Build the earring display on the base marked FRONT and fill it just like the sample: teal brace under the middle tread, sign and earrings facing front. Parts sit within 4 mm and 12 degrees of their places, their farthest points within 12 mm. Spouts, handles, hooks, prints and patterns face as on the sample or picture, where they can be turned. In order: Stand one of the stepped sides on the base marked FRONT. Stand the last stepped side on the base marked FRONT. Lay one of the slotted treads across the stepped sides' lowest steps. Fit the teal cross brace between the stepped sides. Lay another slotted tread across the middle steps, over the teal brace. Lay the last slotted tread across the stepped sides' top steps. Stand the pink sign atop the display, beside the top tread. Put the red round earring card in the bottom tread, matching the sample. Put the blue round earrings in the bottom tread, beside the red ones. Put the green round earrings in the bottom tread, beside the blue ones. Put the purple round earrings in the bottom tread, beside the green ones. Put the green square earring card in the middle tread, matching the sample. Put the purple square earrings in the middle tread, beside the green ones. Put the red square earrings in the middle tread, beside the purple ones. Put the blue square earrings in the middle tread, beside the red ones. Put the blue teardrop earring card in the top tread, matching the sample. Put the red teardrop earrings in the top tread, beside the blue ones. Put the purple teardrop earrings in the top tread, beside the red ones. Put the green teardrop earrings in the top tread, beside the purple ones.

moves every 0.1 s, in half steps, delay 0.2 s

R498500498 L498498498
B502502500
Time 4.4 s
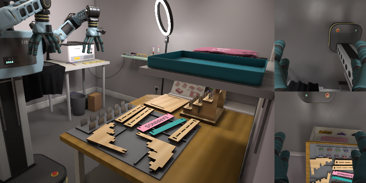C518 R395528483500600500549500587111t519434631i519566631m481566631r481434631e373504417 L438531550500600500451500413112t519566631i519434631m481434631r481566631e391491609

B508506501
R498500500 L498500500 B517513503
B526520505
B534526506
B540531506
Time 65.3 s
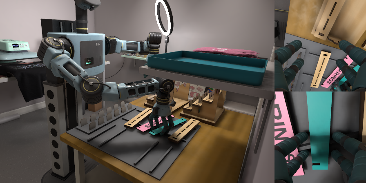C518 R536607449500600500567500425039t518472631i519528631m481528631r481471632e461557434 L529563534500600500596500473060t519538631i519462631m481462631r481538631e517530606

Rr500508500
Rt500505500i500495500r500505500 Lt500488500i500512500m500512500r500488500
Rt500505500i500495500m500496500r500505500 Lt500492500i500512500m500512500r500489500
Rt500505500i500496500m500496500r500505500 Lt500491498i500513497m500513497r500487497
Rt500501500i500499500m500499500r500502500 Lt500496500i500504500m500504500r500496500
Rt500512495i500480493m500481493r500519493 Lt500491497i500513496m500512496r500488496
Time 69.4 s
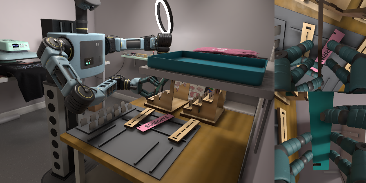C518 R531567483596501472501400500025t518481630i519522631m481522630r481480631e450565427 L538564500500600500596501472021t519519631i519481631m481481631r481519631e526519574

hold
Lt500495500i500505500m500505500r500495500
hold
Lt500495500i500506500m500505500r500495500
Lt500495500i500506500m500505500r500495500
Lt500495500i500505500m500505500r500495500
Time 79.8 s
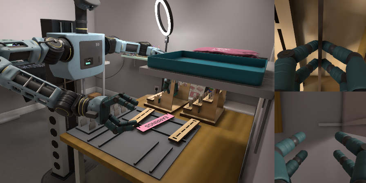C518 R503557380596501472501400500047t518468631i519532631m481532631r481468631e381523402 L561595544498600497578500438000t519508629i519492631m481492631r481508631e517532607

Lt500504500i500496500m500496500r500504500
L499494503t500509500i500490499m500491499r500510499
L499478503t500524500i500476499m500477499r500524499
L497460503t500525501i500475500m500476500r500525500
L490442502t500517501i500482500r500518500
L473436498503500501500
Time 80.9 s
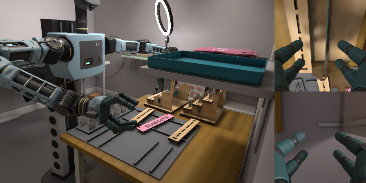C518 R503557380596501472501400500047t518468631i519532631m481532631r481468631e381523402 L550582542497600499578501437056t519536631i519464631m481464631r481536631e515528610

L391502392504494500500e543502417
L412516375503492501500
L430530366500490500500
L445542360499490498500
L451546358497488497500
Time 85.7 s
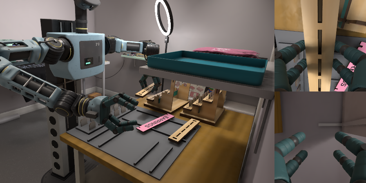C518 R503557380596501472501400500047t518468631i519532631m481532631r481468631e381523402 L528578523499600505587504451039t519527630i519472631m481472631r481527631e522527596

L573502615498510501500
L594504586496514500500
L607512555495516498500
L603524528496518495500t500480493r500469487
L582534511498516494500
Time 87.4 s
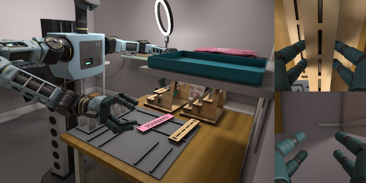C518 R503557380596501472501400500047t518468631i519532631m481532631r481468631e381523402 L557586546499600500578501437039t519527630i519472631m481472631r481527631e515529610

L499510498
L498510501
L498510501
L497510499
L497512499
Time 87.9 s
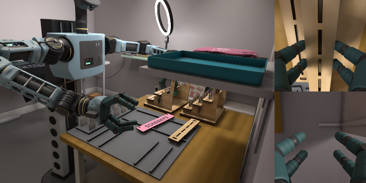C518 R503557380596501472501400500047t518468631i519532631m481532631r481468631e381523402 L558588546498600501578502437039t519527630i519472631m481472631r481527631e516530609

L497512499
L497512499
L497512499
L497512499
L496516500
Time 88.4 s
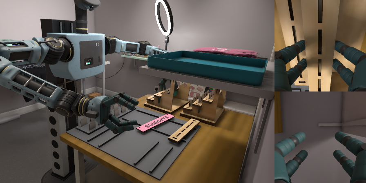C518 R503557380596501472501400500047t518468631i519532631m481532631r481468631e381523402 L558591546499600501578502437039t519527630i519472631m481472631r481527631e516531609

L495520498
L494522496e501502497
L493522494t500477492i500535485r500466485e501502497
L493516494i500536484m500536484r500465484e501502497
L495504498t500486495i500518492m500521491r500475489e500500500
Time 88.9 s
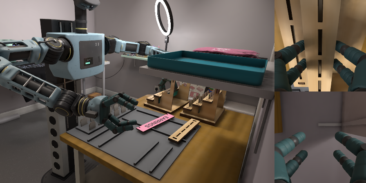C518 R503557380596501472501400500047t518468631i519532631m481532631r481468631e381523402 L557594545499600500578501437018t519519628i519485628m481483628r481519629e516531608

L493498503501500502500t500496500i500496504m500501502r500488497e504498494
Lt500505503i500487507m500487507r500500501
Lt500511504i500479507m500480507r500509503
Lt500511503i500483505r500511503
Lt500508502m500490502r500510503
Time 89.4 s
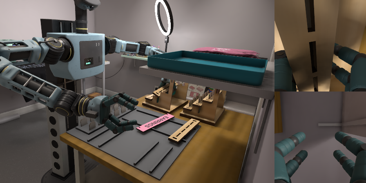C518 R503557380596501472501400500047t518468631i519532631m481532631r481468631e381523402 L557594545500600500578500437017t519518629i519485629m481483629r481516628e515531609

Li500496501m500494501
Lt500501501
Lm500498501
Lm500500501
Lm500502500
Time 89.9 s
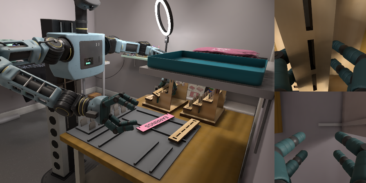C518 R503557380596501472501400500047t518468631i519532631m481532631r481468631e381523402 L557594545498600500578501437035t519526631i519475631m481472631r481525631e516531608

Lt500503500i500496500m500499500r500503500
L495498504
L494498507i500497500
L492498507
L492498507
L490498508
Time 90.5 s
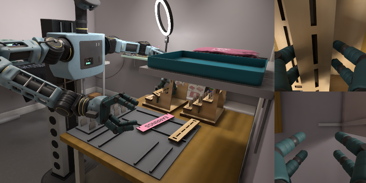C518 R503557380596501472501400500047t518468631i519532631m481532631r481468631e381523402 L556594545498600500578501437041t519528631i519471631m481471631r481528631e515531609

L492498507
L493498505
L497498503
hold
hold
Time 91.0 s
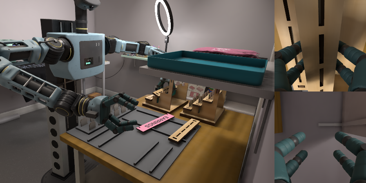C518 R503557380596501472501400500047t518468631i519532631m481532631r481468631e381523402 L555594546498600500578501437041t519528631i519471631m481471631r481528631e515531611

L498498501501500502500t500508500i500493500m500492500r500508500
L498496501
L500496500503500503500
L500496500503500503500i500497500
L500492500507500506500
L500490500507500508500
L500486500511498511500i500499500
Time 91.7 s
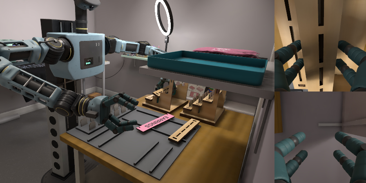C518 R503557380596501472501400500047t518468631i519532631m481532631r481468631e381523402 L555593546496600502578504438055t519536631i519465631m481464631r481535631e516531609

L500486500511498513500
L500484500513498512500
L502484499513500512500
L502486499513500512500
L500486500511498511500
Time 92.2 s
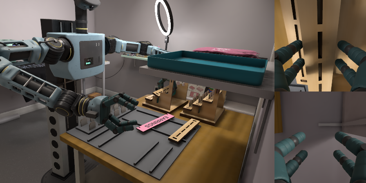C518 R503557380596501472501400500047t518468631i519532631m481532631r481468631e381523402 L555590546488599510578516439056t519536631i519464631m481464631r481536631e519530603

L500488500508498510500
L500490500507500506500
L498494501504500505500
hold
hold
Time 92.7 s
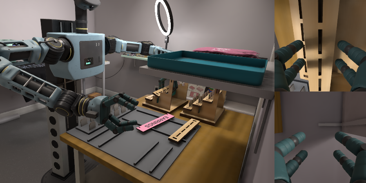C518 R503557380596501472501400500047t518468631i519532631m481532631r481468631e381523402 L555588546480596517576526441056t519536631i519464631m481464631r481536631e521530598

hold
Lt500488500i500512500m500512500r500488500
hold
Lt500495500i500504500m500505500r500496500
Lt500492497i500514496m500514496r500486496
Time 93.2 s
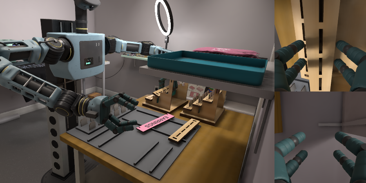C518 R503557380596501472501400500047t518468631i519532631m481532631r481468631e381523402 L555588546479596518576527441042t519529632i519470631m481470632r481529631e521530598

Lt500479492i500534486m500533486r500467486
Lt500467485i500548473m500548473r500453473
Li500547473m500547473r500453473
hold
L499498503499500498500
L499498503495500493500t500470487
L497498503492500490500
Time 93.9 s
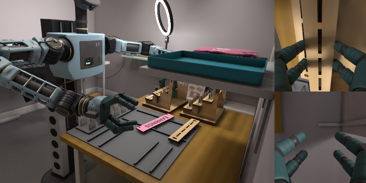C518 R503557380596501472501400500047t518468631i519532631m481532631r481468631e381523402 L555588546479596518576527441039t519527630i519472631m481472631r481527630e521530598

L497496503488500485500
L495496504485500484500
L495496504485500482500
L495496504484500481500
L495496504484500481500
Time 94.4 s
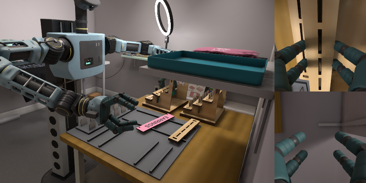C518 R503557380596501472501400500047t518468631i519532631m481532631r481468631e381523402 L555587546489599510578515440039t519527630i519472631m481472631r481527630e518529605

L495496504485502482500
L497496503487502488500
L497496503491500493500
L497496503494500496500
hold
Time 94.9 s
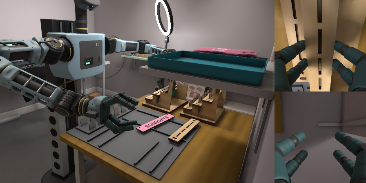C518 R503557380596501472501400500047t518468631i519532631m481532631r481468631e381523402 L555587546502600500579498438039t519527630i519472631m481472631r481527630e513529612

hold
hold
hold
L500500500499500503500
L500500500500500504500
L501500502500500504500
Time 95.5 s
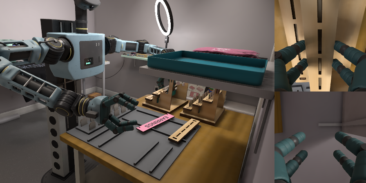C518 R503557380596501472501400500047t518468631i519532631m481532631r481468631e381523402 L555587547503600498579497438039t519527630i519472631m481472631r481527630e513529613

L501500502500500504500
L501500502500500504500
L498500501498500507500
L498502501498500507500
L498504501
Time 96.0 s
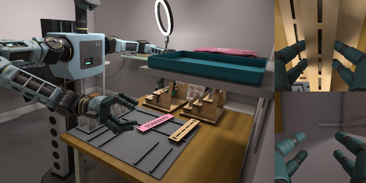C518 R503557380596501472501400500047t518468631i519532631m481532631r481468631e381523402 L555587547499600498579500438039t519527630i519472631m481472631r481527630e514529612

L498508501
L497512499
L497514499
L497512499
L497512499
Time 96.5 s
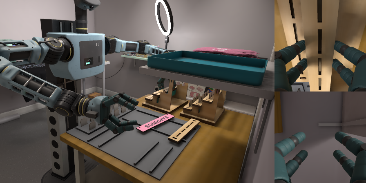C518 R503557380596501472501400500047t518468631i519532631m481532631r481468631e381523402 L555589546497600498579501438039t519527630i519472631m481472631r481527630e514530611

hold
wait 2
L498506501
L497508499i500547472m500547472
L497510499
L497512497
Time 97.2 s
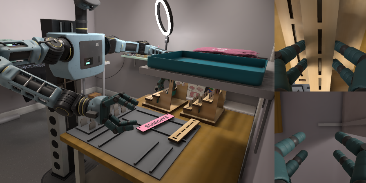C518 R503557380596501472501400500047t518468631i519532631m481532631r481468631e381523402 L555590546497600498579501438038t519527630i519472631m481472631r481527630e514530611

L496512495
L493514494
L493512492
hold
hold
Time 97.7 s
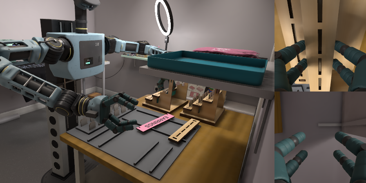C518 R503557380596501472501400500047t518468631i519532631m481532631r481468631e382523402 L554591546497600498579501438038t519527630i519472630m481472631r481527630e515530611

hold
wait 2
Lt500476491i500538483m500538482r500463483
L498510501t500492498i500514497m500514497r500486497
Lt500501500i500499500m500499500r500501500
L499508503t500503500i500497500m500497500r500503500
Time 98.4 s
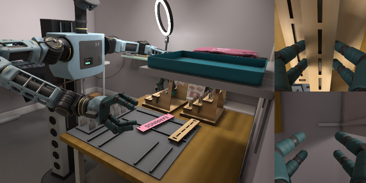C518 R503557380596500472501400500047t518468631i519532631m481532631r481468631e381523402 L554591545497600498579501438039t519527630i519472630m481472631r481528630e515531610

L499498503t500505500i500496500m500495500r500505500
L500480504t500509501i500492500m500491500r500509500
L498456505i500492500
L495440509i500495500m500495500
L476432516503502501500m500499500r500502500
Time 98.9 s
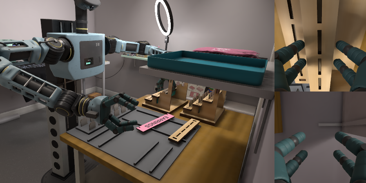C518 R503557380596501472501400500047t518468631i519532631m481532631r481468631e381523402 L554588545497600498579501438056t519536631i519464631m481463631r481536631e514530611

L452430525
L428426535503500503500
L417424539
L418432538501500502500
L428444535
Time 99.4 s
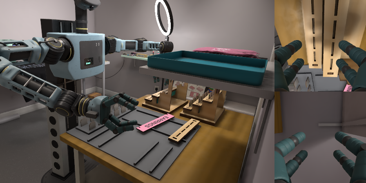C518 R503557380596500472501400500047t518468631i519532631m481532631r481468631e381523402 L543572551497600499579502438060t519538631i519462631m481462631r481538631e509526618

L444462526498500501500
L462474517
L478488511
hold
hold
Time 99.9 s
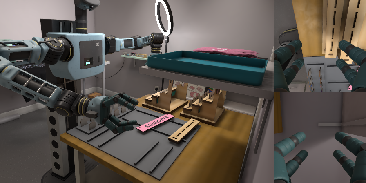C518 R503557380596501472501400500047t518468631i519532631m481532631r481468631e381523402 L532564556497600498579501438060t519538631i519462631m481462631r481538631e502523625

hold
B500499499
B502493491
B505483476
R498502494502500499500 L498498494 B508470458
B510460444
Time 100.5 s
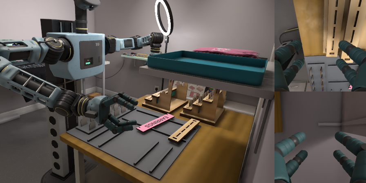C518 R500557378595500470501400501047t518468631i519532631m481532631r481468631e377523400 L532564553496600498577501437060t519538631i519462631m481462631r481538631e504523619

B512453436
B512451433
B511452434
B510458441
B508467454
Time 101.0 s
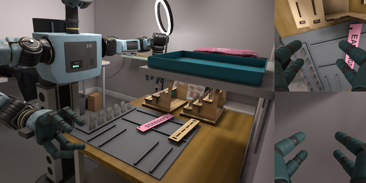C518 R460558339587501450500400499047t518468631i519532631m481532631r481468631e344523389 L530564503496600499562502421060t519538631i519462631m481462631r481538631e518523573

B506479470
B503491487
hold
hold
hold
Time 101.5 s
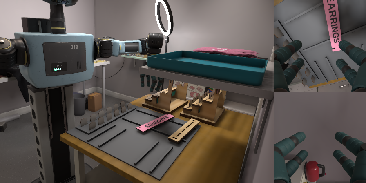C518 R434558323580501440500400499047t518468631i519532631m481532631r481468631e329523386 L523564477496600500552502414060t519538631i519462631m481462631r481538631e520523553

R496502498
hold
hold
hold
hold
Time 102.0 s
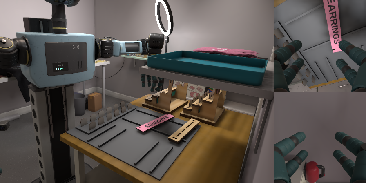C518 R435557323580501440500400499047t518468631i519532631m481532631r481468631e329523386 L524564478496600500552502415060t519538631i519462631m481462631r481538631e520523553

E508500
E532500
E565500
E594500
E608500
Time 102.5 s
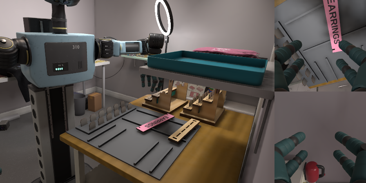C518 R435557323580501440500400499047t518468631i519532631m481532631r481468631e329523386 L524564478496600500552502415060t519538631i519462631m481462631r481538631e520523553

E602500
E576500
hold
hold
hold
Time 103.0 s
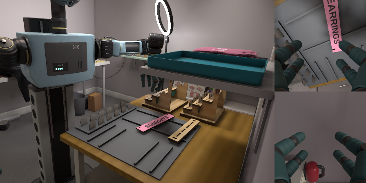C518 R435557324580501440500400499047t518468631i519532631m481532631r481468631e329523386 L524564478496600500552502415060t519538631i519462631m481462631r481538631e520523553

hold
hold
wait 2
L506510497500498500500t500497500i500504500m500504500r500496500
L513520494500494498500t500494500i500510500m500509499r500490500
L532534484498488498500t500498500i500504500m500503500r500496500
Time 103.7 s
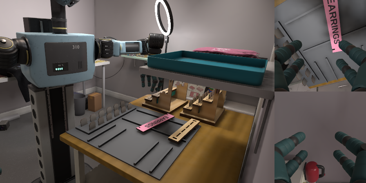C518 R435557324580501440500400499047t518468631i519532631m481532631r481468631e329523386 L524564478496600500552502415059t519537631i519462631m481463631r481537631e520523553

L549538473498484498500t500501500i500498500m500498500r500502500
L566530463498480498500
L575522460499478496500
L566534465499480494500
L547560476499482496500
